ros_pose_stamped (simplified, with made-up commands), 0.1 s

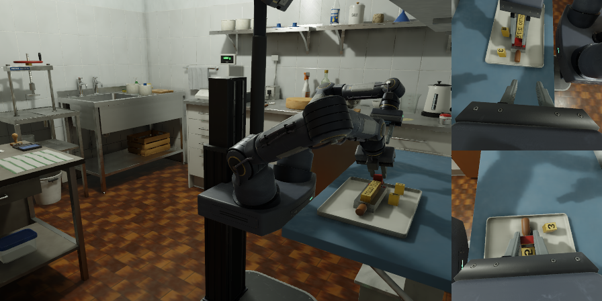R 385 119 70, 9 60 -80, 100 -2 10, 27. L 349 292 150, -1 -58 -81, -100 1 0, 39. Base. Camera 569 -1057 456, -55 79 -27, 82 57 0
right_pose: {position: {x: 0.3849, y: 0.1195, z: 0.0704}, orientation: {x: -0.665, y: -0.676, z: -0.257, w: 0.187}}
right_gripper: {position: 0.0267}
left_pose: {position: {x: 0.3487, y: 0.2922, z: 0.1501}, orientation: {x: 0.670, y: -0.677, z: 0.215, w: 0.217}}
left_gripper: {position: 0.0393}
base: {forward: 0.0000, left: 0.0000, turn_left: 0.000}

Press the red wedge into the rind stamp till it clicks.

right_pose: {position: {x: 0.3848, y: 0.1149, z: 0.0687}, orientation: {x: -0.664, y: -0.676, z: -0.260, w: 0.187}}
right_gripper: {position: 0.0003}
left_pose: {position: {x: 0.3487, y: 0.2922, z: 0.1501}, orientation: {x: 0.670, y: -0.677, z: 0.214, w: 0.217}}
base: {forward: -0.0001, left: -0.0001, turn_left: 0.000}
